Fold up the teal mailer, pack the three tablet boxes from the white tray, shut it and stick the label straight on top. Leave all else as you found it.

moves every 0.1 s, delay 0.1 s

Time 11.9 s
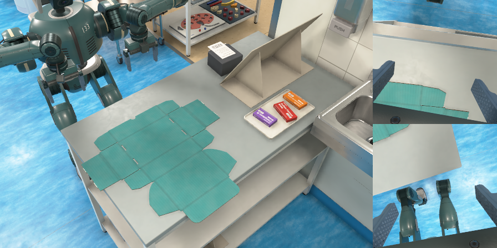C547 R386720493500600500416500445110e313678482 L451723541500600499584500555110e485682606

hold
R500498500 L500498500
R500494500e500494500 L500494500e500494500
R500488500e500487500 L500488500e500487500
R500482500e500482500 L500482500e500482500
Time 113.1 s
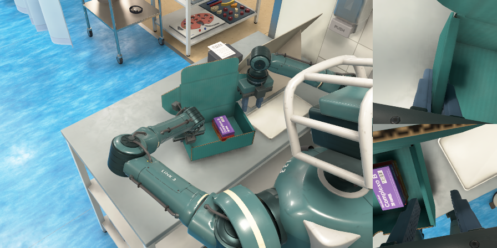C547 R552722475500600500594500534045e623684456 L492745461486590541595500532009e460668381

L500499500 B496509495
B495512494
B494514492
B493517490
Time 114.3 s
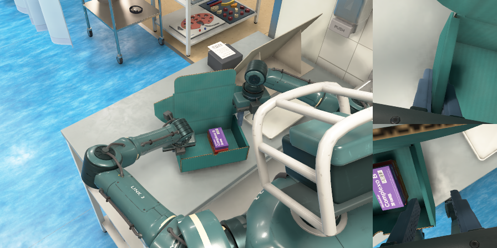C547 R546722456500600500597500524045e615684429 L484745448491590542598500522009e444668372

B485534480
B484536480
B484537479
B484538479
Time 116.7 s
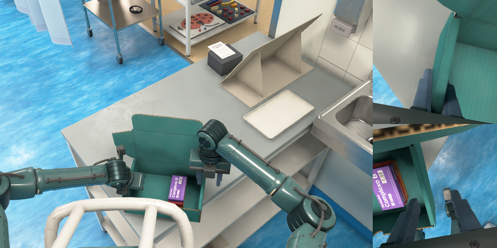C547 R509722396500600500599500487045e564684347 L450745411507590543599500485009e384668355

B491519489
B492517490
B494514492
B495512493
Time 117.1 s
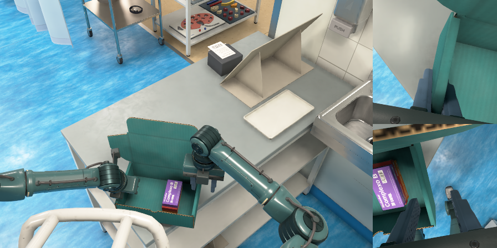C547 R506722392500600500599500485045e560684342 L447745409508590542598500482009e380668355

B496509495
B497506496
B499504498
hold
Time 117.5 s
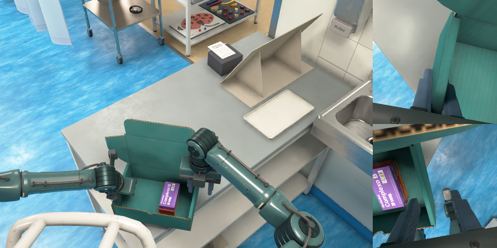C547 R504722390500600500599500483045e557684338 L445745408508590542598500481009e377668355

B500502499
B501504497
B502507494
B502509492
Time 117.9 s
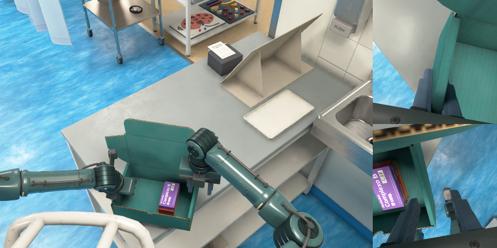C547 R504722390500600500598500482045e556684338 L445745409509590542598500480009e377668356

B503512491
B504514489
B504517487
B505519485
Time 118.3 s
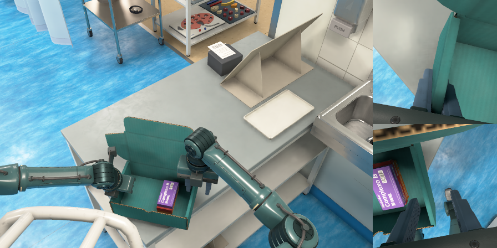C547 R502722391500600500598500479045e552684337 L444745411510590542597500477009e374668361

B506521483
B506523482
B507525480
B508527478
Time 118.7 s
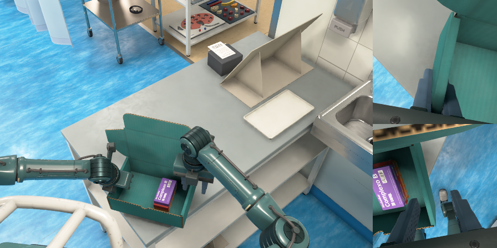C547 R499722392500600500596500474045e547684335 L442745416512590541596500472009e370668369

B508529477
B508530476
B509532474
B510534473
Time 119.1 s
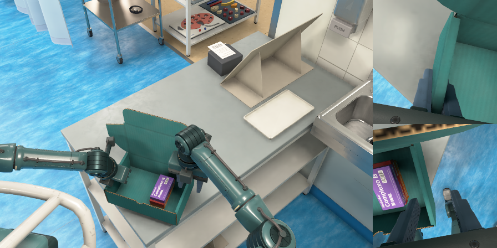C547 R496722394500600500595500467045e541684334 L441745421515590540594500465009e366668378

B510535473
B510536471
B510537470
B511538470
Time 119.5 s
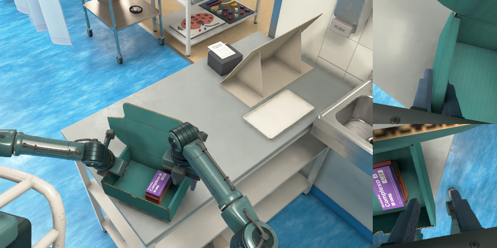C547 R492722396500600500591500458045e529684333 L439745429519590539590500456009e360668395

B511538470
B511539469
B511539469
B511540468
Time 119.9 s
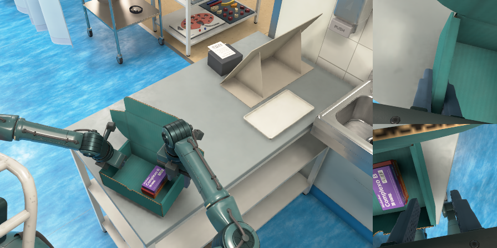C547 R487722399500600500587500450045e519684333 L438745437522590537586500448009e357668410

B511540468
B511539469
B512539469
B512538469
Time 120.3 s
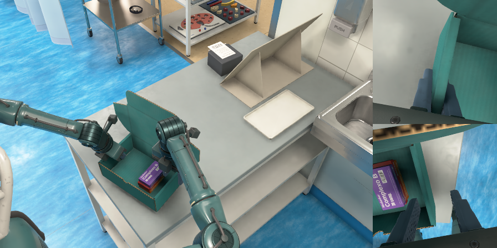C547 R484722403500600500581500442045e509684333 L438745445526590534580500440009e354668426

L500500500499500499500 B511538470
B510537471
B510536471
L500499500 B510535472
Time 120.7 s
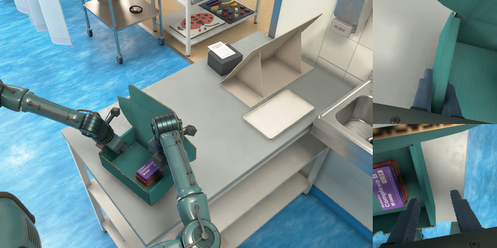C547 R480722407500600500576500435045e499684335 L439745452529590531574499433009e354668442

B509534473
B509533474
B509530476
B508529477
